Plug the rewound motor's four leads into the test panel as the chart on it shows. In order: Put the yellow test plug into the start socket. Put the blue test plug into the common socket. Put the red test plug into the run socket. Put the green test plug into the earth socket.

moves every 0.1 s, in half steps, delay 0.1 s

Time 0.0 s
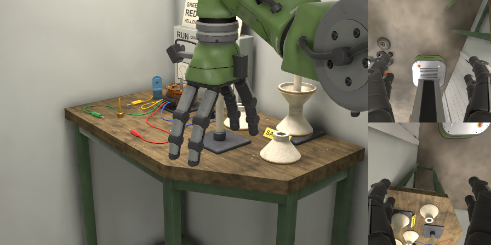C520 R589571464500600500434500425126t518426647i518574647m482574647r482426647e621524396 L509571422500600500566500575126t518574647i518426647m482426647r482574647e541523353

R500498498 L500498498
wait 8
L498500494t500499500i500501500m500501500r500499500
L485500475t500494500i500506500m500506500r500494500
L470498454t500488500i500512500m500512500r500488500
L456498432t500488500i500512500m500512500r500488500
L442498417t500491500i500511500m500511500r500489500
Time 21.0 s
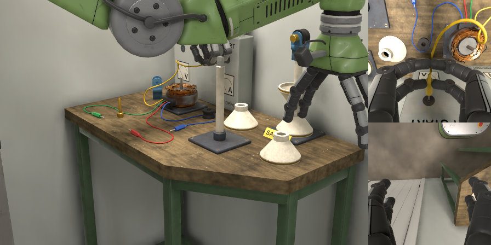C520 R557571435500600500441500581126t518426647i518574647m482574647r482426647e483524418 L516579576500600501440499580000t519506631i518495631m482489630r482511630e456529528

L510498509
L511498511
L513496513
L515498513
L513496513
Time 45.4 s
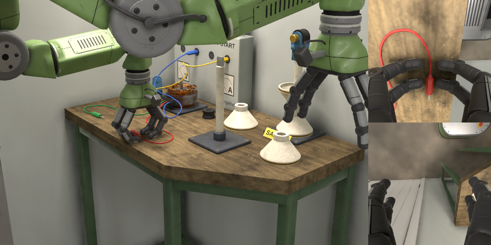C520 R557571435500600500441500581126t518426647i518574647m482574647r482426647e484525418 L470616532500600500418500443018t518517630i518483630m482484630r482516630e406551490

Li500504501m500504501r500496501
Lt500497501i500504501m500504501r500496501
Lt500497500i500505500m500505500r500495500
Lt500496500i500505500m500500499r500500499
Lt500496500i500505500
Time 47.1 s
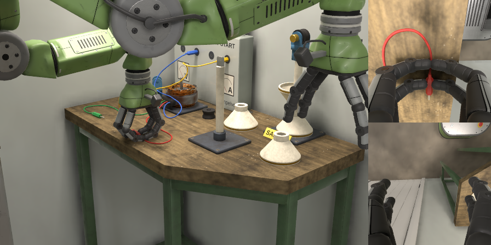C520 R557571435500600500441500581126t518426647i518574647m482574647r482426647e484525418 L470616532500600500418500443000t518507630i518495630m482490629r482511629e406551490

L498480498i500522483m500520487r500480487
L498468500t500485489i500523482m500521486r500478486
L498464500t500484488i500524481m500522485r500478485
L498470500i500524480m500523484r500477484
L498484500t500483487i500525479
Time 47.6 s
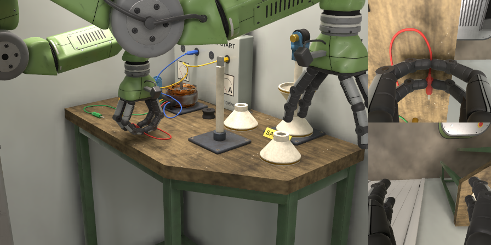C520 R557571435500600500441500581126t518426647i518574647m482574647r482426647e484525418 L470610532500600500418500443000t518507631i518495631m482489629r482511629e406551490

Li500526479m500524483r500476483
Lt500482486i500526478m500525482r500475482
Li500527477m500525481
Lt500481485i500527476m500526480r500474480
Li500528476m500527480r500473480
Lt500481484i500528475m500527479r500473479
Lt500480484i500529474m500528479r500472479
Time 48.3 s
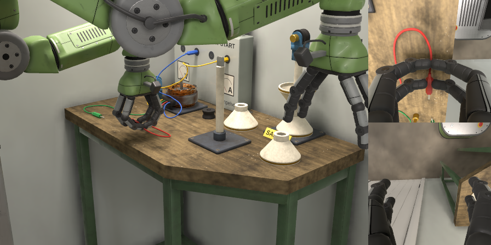C520 R557571435500600500441500581126t518426647i518574647m482574647r482426647e484525418 L470608532500600500418500443000t518507631i518495631m482489629r482511629e406551490

Lt500480483i500530473m500528478r500472478
Li500530472m500529477r500471477
Lt500479482m500530476r500470476
Li500531471
Lm500530475
hold
Lr500470475
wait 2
L498474500
L498446504500502500500
L499422514500508500500
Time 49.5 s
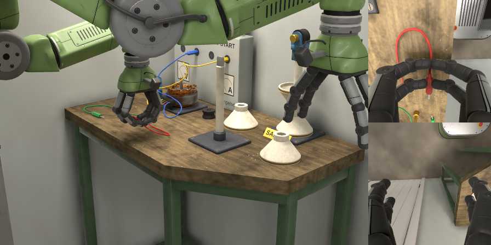C520 R557571435500600500441500581126t518426647i518574647m482574647r482426647e484525418 L470604532500600500418500443000t518507631i518495631m482489630r482511630e406551490

L501412528500518500500
L505420552500530500500
L508438573500542502500
L509456587500550502500
L509468595500554502500
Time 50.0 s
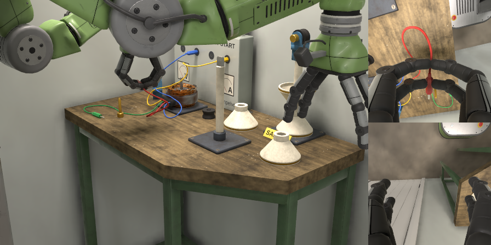C520 R557571435500600500441500581126t518426647i518574647m482574647r482426647e484525418 L472584548500600500404500472000t518507631i518495631m482489630r482511630e419548500

L507474598500556500500
L507478596502556500500
L507480596502556500500
L507480600502556500500
L509480603502556500500
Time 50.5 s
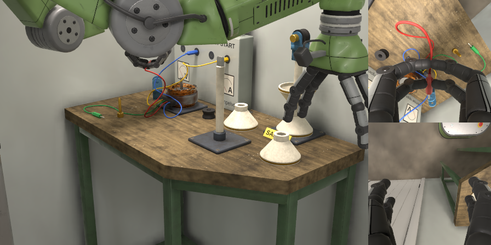C520 R557571435500600500441500581126t518426647i518574647m482574647r482426647e483525418 L474578573500600499402500518000t518507631i518495631m482489630r482511630e428543514

L509482601502556500500
L511484603502556498500
L513486603504556498500
L517494603504554498500
L521504597502548498500
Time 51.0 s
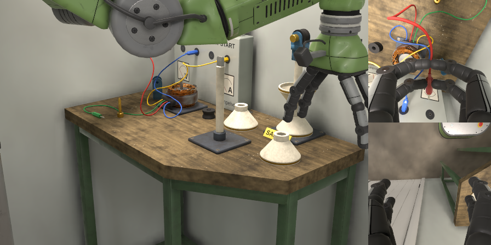C520 R557571436500600500441500581126t518426647i518574647m482574647r482426647e483525418 L478575604500600499427500568000t518507631i518495631m482489630r482511630e440529539

L522520571502534498500
L522528541504518498500
L513520517
L506506500
hold
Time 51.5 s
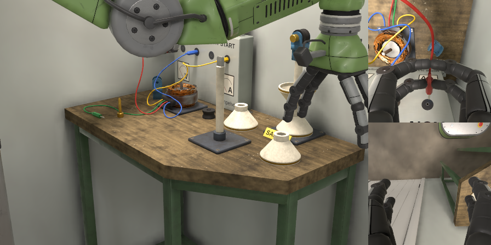C520 R557571436500600500441500581126t518426647i518574647m482574647r482426647e483525418 L482579615500600500439500579000t518507631i518495631m482489630r482511630e444522548

hold
hold
hold
L500500500
L500500498
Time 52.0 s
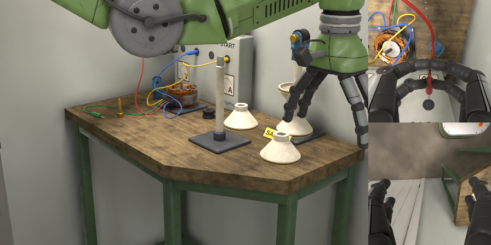C520 R557571436500600500441500581126t518426647i518574647m482574647r482426647e483525418 L483579615501600501439500579000t518507631i518495631m482489630r482511630e444523548

hold
hold
hold
L500498498
hold
hold
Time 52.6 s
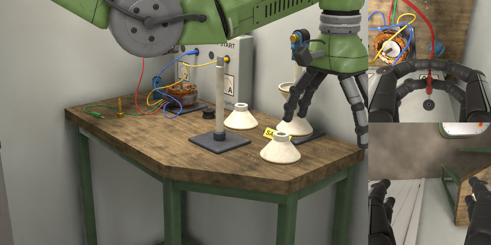C520 R557571436500600500441500581126t518426647i518574647m482574647r482426647e483525418 L483580615501600501439500579000t518507631i518495631m482489630r482511630e444523548

hold
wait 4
L504496502500502500500
L508494506
L510494509
L510496507
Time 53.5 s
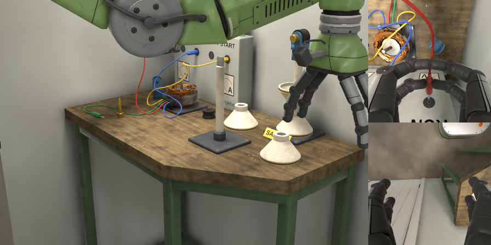C520 R557571436500600500441500581126t518426647i518574647m482574647r482426647e483525418 L485579616501600500440500580000t518507631i518495631m482489630r482511630e445521549

L510498505
L510498507
L510496509
L512496509
L515498511
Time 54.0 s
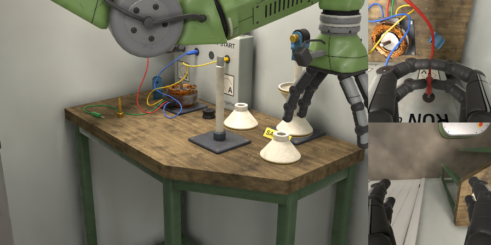C520 R557571435500600500441500581126t518426647i518574647m482574647r482426647e483525418 L487579618500600500440500580000t518507631i518495631m482489630r482511629e447518551

L517498511
L515496511
L517496513
hold
hold
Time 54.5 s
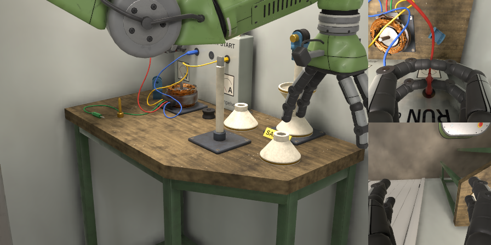C520 R556571435500600500441500580126t518426647i518574647m482574647r482426647e484525418 L489579620501600500440500580000t518507631i518495631m482489630r482511629e449513554

L504496502
L498496498
L498498498
hold
hold
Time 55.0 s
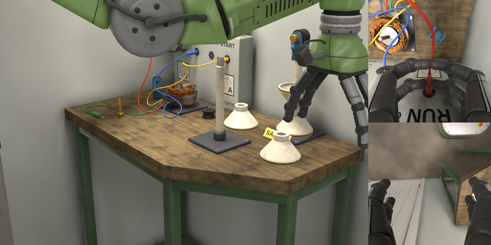C520 R557571436500600500441500581126t518426647i518574647m482574647r482426647e484525418 L489579620501600501440500580000t518507631i518495631m482489630r482511629e449515553

Lr500470476
L500496498t500486488i500522481m500523484r500477484
Lt500501496i500502494m500506495r500494495
Lt500511499i500487499m500492500r500507500
Lt500513501i500484500m500490501r500510501
Lt500512502i500483502m500489502r500511502
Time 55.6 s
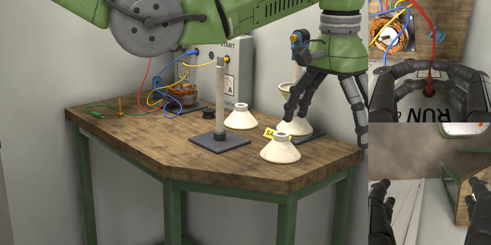C520 R557571436500600500441500581126t518426647i518574647m482574647r482426647e483525418 L489579620501600501440500580005t518512629i518491628m482487629r482512629e448515553

Lt500505501i500492501m500494501r500506501
Lm500498500
Li500501500m500501500r500499500
Lm500501500
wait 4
L498496496
hold
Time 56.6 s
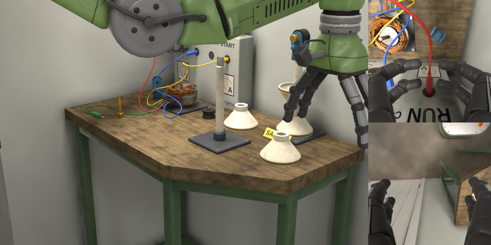C520 R557571436500600500441500581126t518426647i518574647m482574647r482426647e483525418 L489579620501600500440500580024t518520630i518480630m482480631r482520630e448515553

hold
hold
L492476494500502500500
L485456489500508500500
L463448478500522500500
L442454463500534500500
